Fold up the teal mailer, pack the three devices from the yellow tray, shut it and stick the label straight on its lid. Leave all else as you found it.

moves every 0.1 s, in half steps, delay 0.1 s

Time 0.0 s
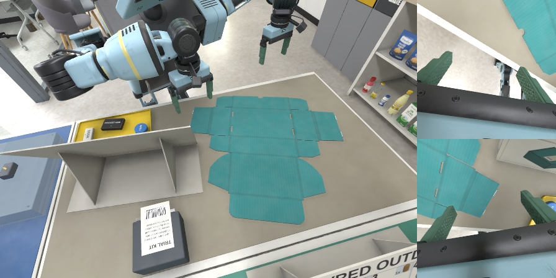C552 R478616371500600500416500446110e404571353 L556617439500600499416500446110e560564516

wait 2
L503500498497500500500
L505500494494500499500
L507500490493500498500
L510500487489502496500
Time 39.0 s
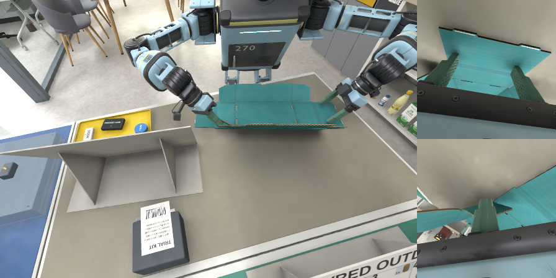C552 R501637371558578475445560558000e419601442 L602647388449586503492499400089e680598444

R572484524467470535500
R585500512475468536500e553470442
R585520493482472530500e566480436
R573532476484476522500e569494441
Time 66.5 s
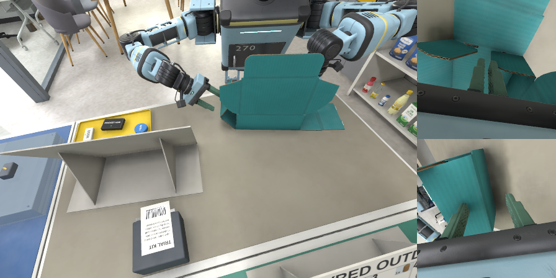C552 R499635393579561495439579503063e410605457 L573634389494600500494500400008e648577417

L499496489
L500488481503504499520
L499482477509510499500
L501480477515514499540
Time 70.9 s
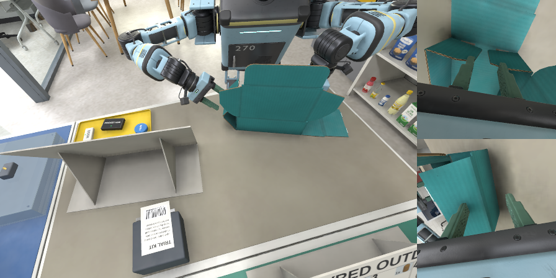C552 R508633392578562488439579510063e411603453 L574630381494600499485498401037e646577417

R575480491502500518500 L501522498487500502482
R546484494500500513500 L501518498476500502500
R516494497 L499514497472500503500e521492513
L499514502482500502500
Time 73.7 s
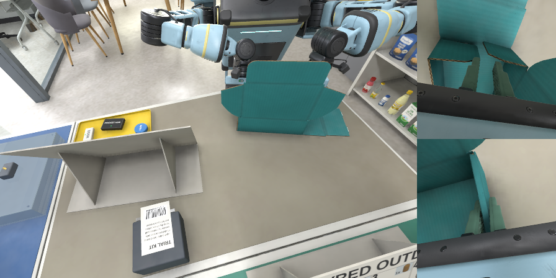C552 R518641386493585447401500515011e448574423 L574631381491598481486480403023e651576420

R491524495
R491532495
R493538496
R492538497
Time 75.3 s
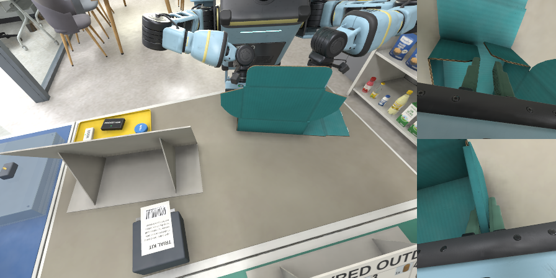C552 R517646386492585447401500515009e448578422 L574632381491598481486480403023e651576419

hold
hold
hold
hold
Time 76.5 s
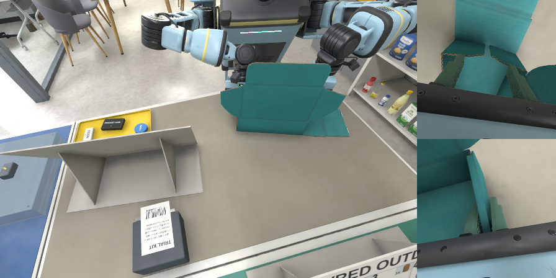C552 R517643384492585448401500515014e448576422 L577627381495600501487500401072e648576418

R500500500
hold
hold
hold
R500498500500498500495
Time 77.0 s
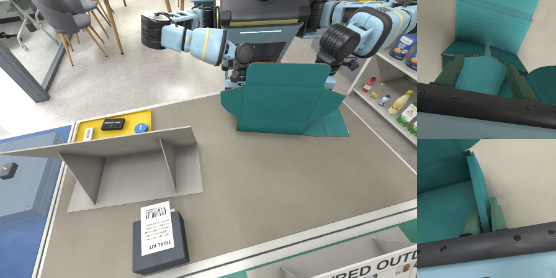C552 R517643384492585448401500516014e448576422 L577627381495600501487500401072e648576418

R500496500500496500500
hold
hold
R501506498
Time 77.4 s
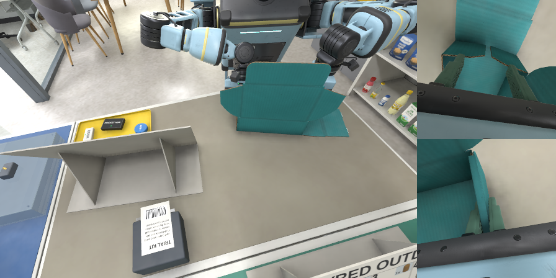C552 R517643384493585448401500514010e447576423 L577627381495600501487500401072e648576418

R501512498
R500518500
R500522500
R500524500
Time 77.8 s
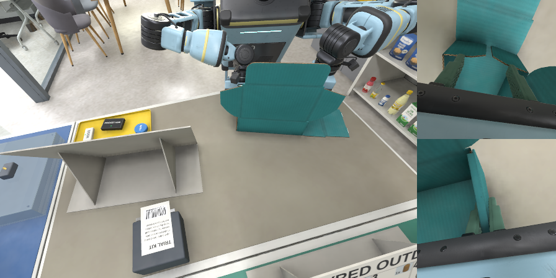C552 R517645384493585447401500514010e447577422 L577627381495600500487500401072e648576418

R500524500
R500528500e506506496
R498532499e506508496
R498534499e506516494
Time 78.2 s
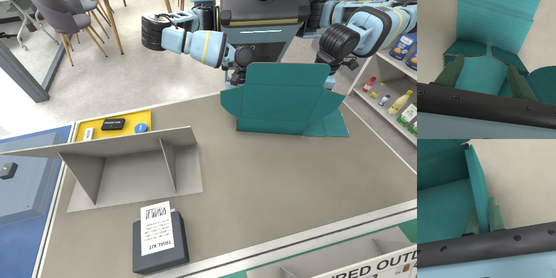C552 R517646384493585448401500514010e448577422 L577627382495600500487500401072e648576418

R498538499 L499500496
R499538497
R499540497
hold
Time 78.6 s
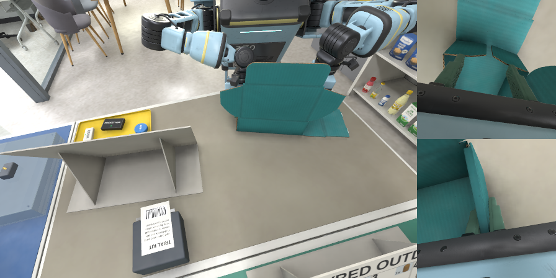C552 R517647385493586450401501514010e448578422 L577627382495600500487500401072e648576418

hold
hold
hold
R497514495 L499492496
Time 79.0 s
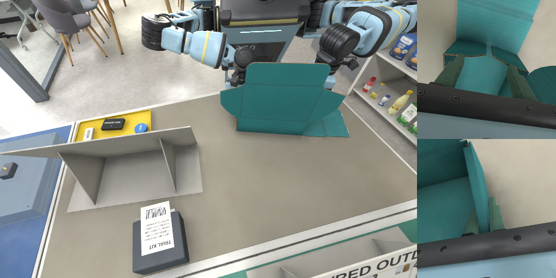C552 R517647385493587450401501514010e448578422 L577627382495600500487500401072e648576418

R496494494493498502518 L504484495500506500497
R496490494 L523486495497532503500
R497490497494500500500 L544494494496562507500e542510520
R501464503508500494500 L556500491495576509500
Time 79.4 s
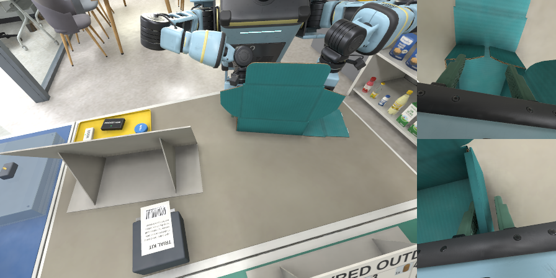C552 R516646384493586449401500513028e447577422 L580624381493600500470498405069e650575419

R503438505520498490500 L552500490496572507500
R501454504515498492500 L532500494497546503500
R499484502
hold
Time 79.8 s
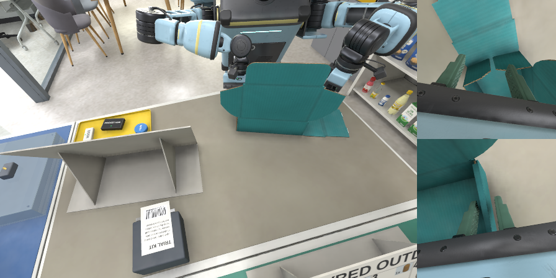C552 R517637385498591458401504513028e444574425 L589624379489599501434493426069e658579423

L500502500500500500500
hold
R502496501504500499500 L503500499499506502500
R502468507515500492500 L520504496497532503500
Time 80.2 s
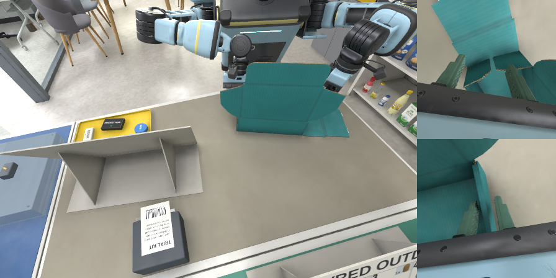C552 R517636385498591458401504513028e444573425 L589624379489599501433493426069e658579423

R508438513527498488500 L542510493494562504500
R529434514532498487500 L555522493495576503500e530520518
R551452511534498488500e537484485 L558532490494578498500
R568480504528498493500e556494472 L558546490492578493500
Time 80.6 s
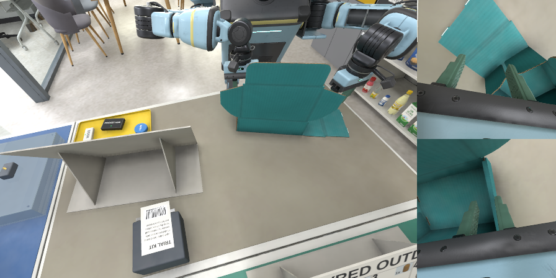C552 R521625388506597477401509513028e444571426 L598627378488599502407490464069e662583426

R577504496520498496472e571504465 L555558493492574491500
R570532494513498498500e566514467 L539570496494554494500
R556550491 L522576497497532497500
R542562489 L508560501499514497500
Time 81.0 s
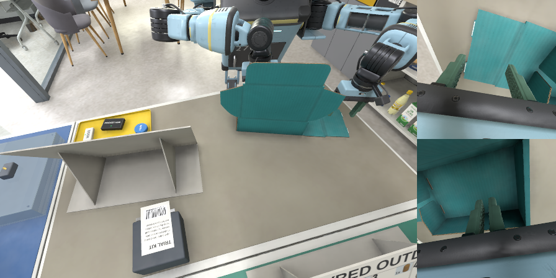C552 R537629387509599491401510513000e460573418 L609643376494600501401494512069e668590429

R535568491 L500536500
R525572494 L498520499
R516570495 L498516499
R508552496 L500508500
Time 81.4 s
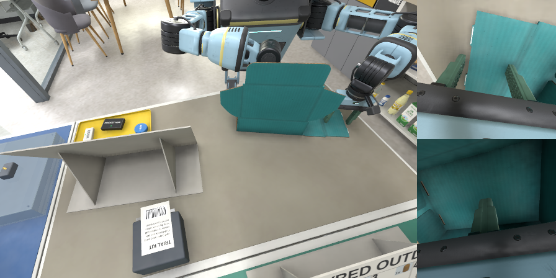C552 R543642385509599490401510513000e465578415 L609648376495600501401495514069e668593429

R501534498
R498524499
R500520500
R501512498
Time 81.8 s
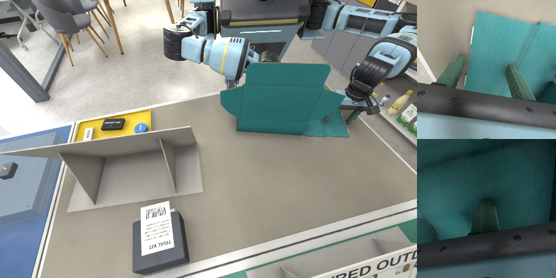C552 R543650385509599490401510513000e466583414 L609649376496600500401496513069e668593429

hold
hold
R501514498 L489506501
R501520498 L480506502
hold
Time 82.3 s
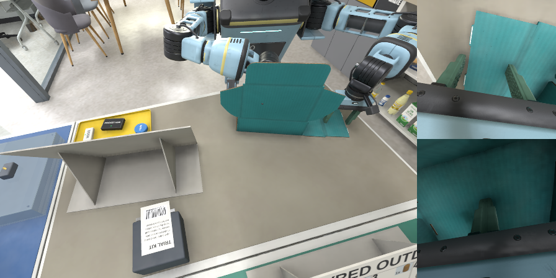C552 R543650385509599490401510513000e466584414 L608649376496600500401496513069e667593428

L490502499501502503500
L492492499
L490478499
L487468500
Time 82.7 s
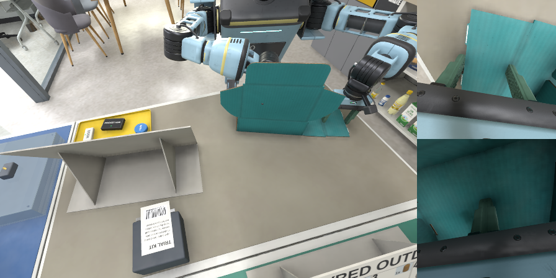C552 R543650385509599490401510513000e466584414 L607647376496600500401496514070e667593428

L484466499
L479468499
L475468500
L470468501
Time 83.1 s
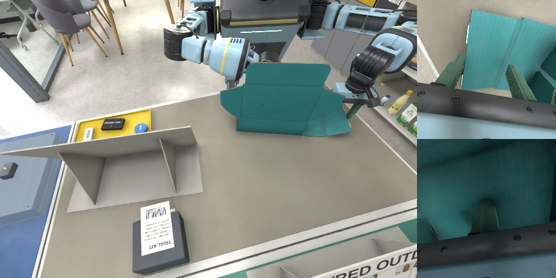C552 R543650385509599490401510513000e466584414 L605639377496600501401496514070e665589427

L466470501
L461474502e481484487
L457478502e479482487
L455484502e479486487
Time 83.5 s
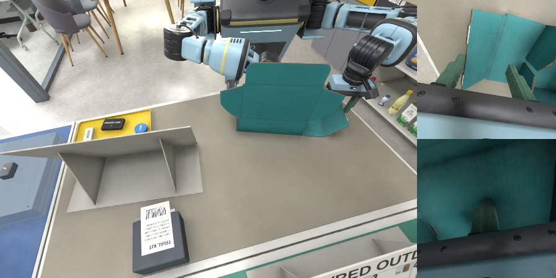C552 R543650385509599490401510513000e466584414 L600633378497600500401497513070e662586425

L453490503
L453498503
L453506501
L468510500
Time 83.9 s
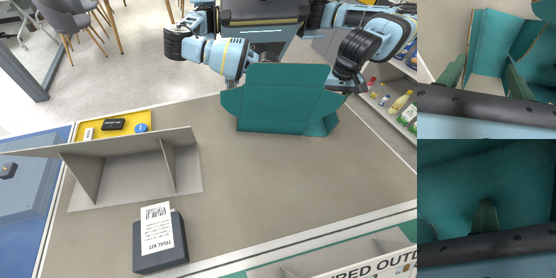C552 R543650385509599490401510513000e466584414 L591630379497600500401497514069e657583422

hold
hold
hold
R501522498 L542504489502500507460
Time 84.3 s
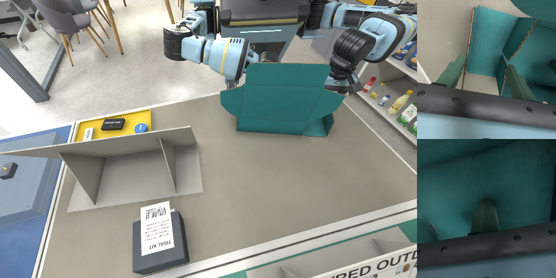C552 R543650385509599490401510513000e466584414 L588630379496600500401496514069e655583420

R501524498 L586498483502500511460
L608498481502500518460
R501526498 L607500483503500522460e571522560
L603518482504500527460e564528560
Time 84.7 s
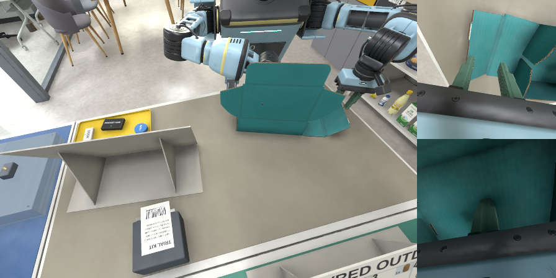C552 R543650385509599490401511513000e466584414 L609629376485599502402484513026e669588431

L592540484504500531500e554532554
Re503504499 L558566490506500532500
L514582496506500532500
L465568503505500529500
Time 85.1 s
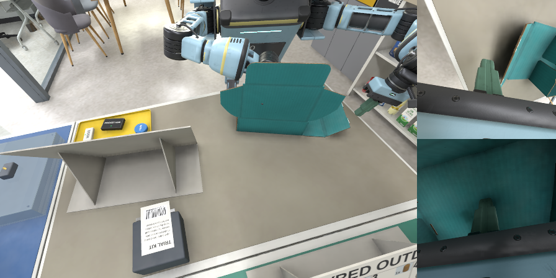C552 R543650385509599490401511513000e466583414 L621639374464593505408464513000e677593439

L432542507504500527500
L415520509502500520500
L416504510502500513500
L439482507
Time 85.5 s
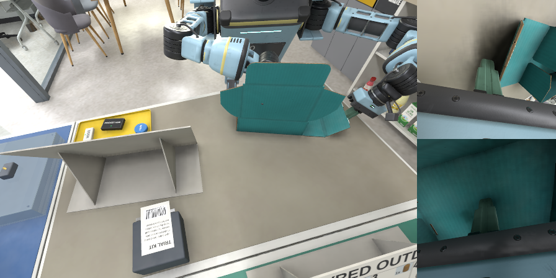C552 R543650385509599490401510513000e466583414 L607647376449586507415448512000e676601438

L463462502500500506500e492484491
L473450499501498509500
L468448500502498513500
L457452502503500516500
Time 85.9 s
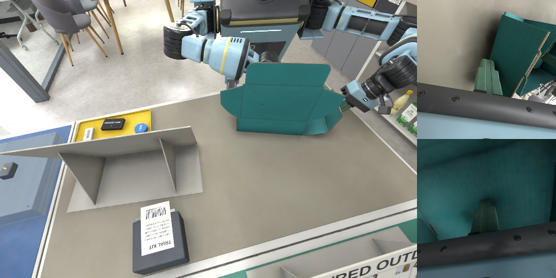C552 R543650385509599490401510513000e466583414 L597637378443582508419442511000e674598436

L451460502502500518500
L439478505503500522500
L435496505503500522500
L442510504504500520500e489514488
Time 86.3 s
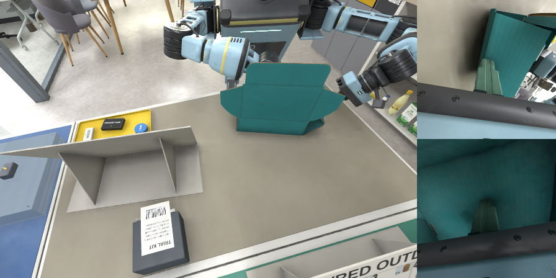C552 R543650385509599490401510513000e466583414 L587630379432573509427432510000e673599434

L453524503504500514500
L470534501503500505500
L488540498
L519542494502502501500
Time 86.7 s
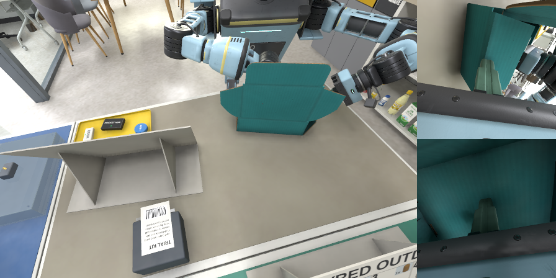C552 R543650385509599489401510513000e466583414 L581627380425566509435425510000e672600433

L546540488503502503500
L561532487
L561518487501498498540
L557502488499498502540
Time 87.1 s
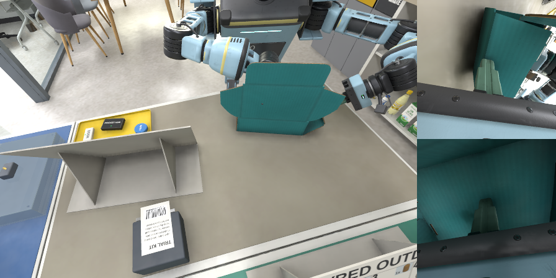C552 R543650385509599490401511513000e466583414 L591631379423563511437423509000e675603436

L547496491501500504540
L530498493503500503540
L515502494502500501535
L506502496
